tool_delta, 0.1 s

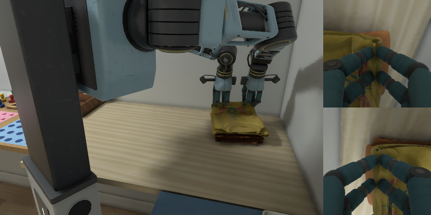R 361 358 920, 2 95 31, -5 31 -95, 0, tips 19 -5 129, 19 9 133, -19 7 131, -19 -9 131. L 238 358 928, 2 95 31, 5 -31 95, 0, tips 20 6 131, 19 -10 132, -19 -10 131, -19 6 131. Base. Camera 465, -1 38 93, 100 2 0

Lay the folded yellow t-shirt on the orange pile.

R500496512501501501501t500527481i500455462m500460467r500541465 L500504512499500500500t499469478i500545463m500541467r500458464 B500500500
